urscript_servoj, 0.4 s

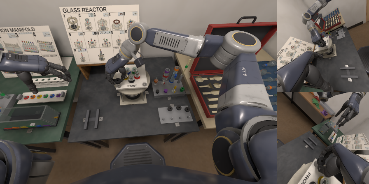R joints 18 93 -89 82 116 -62 -41, 441 68 203, 0 0 -100, -17 98 0, 21, tips 15 29 124, 24 65 125, 6 64 125, -10 43 56, -22 42 51. L joints 80 78 -53 105 111 -99 -34, 369 296 294, 0 0 -100, -44 90 0, 96, tips 15 11 123, 24 -105 124, 6 -105 125, -10 -40 66, -22 -39 59. Torso joints 545. Base. Camera 103 -4 617, 53 -5 -84, -8 -100 0
servoj([0.3081, 1.6183, -1.5499, 1.4244, 2.0218, -1.0894, -0.7233]) # right
rq_move(199) # right
set_thumb([0.015, 0.029, 0.124]) # right
set_index([0.024, 0.065, 0.125]) # right
set_middle([0.006, 0.064, 0.125]) # right
set_ring([-0.010, 0.043, 0.056]) # right
set_little([-0.022, 0.042, 0.051]) # right
servoj([1.3976, 1.3541, -0.9273, 1.8278, 1.9426, -1.7314, -0.5989]) # left
rq_move(0) # left
set_thumb([0.015, 0.011, 0.123]) # left
set_index([0.024, -0.105, 0.124]) # left
set_middle([0.006, -0.105, 0.125]) # left
set_ring([-0.010, -0.040, 0.066]) # left
set_little([-0.022, -0.039, 0.059]) # left
set_torso([0.545])
set_base([0.000, 0.000, 0.0000])

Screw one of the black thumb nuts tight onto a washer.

servoj([0.3115, 1.6072, -1.5512, 1.4259, 2.0184, -1.0854, -0.7332]) # right
rq_move(238) # right
set_thumb([0.017, 0.043, 0.121]) # right
set_index([0.023, 0.057, 0.123]) # right
set_middle([0.006, 0.059, 0.123]) # right
set_little([-0.021, 0.042, 0.051]) # right
servoj([1.3979, 1.3533, -0.9276, 1.8270, 1.9426, -1.7315, -0.6001]) # left
set_index([0.024, -0.105, 0.125]) # left
set_ring([-0.010, -0.040, 0.065]) # left
set_little([-0.021, -0.039, 0.059]) # left
set_base([0.000, 0.000, 0.0003])
